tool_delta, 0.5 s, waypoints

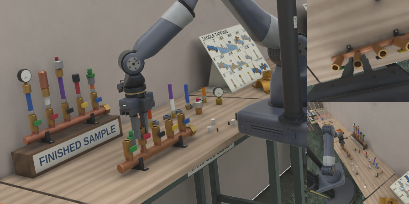R -96 460 1484, 0 100 0, 64 -1 77, 25. Base. Camera 562, -3 24 97, 99 13 0

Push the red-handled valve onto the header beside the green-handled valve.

R500501516500500500475 B500500500
